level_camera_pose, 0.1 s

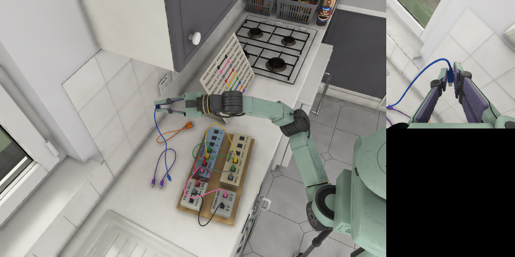R -152 736 675, -97 18 15, 0 -63 77, 12. Base. Camera 1197, -5 79 61, 100 6 0
R462684419403518515500437577012 B500500500

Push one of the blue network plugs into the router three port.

R462684419403518515500437577000 B495519500
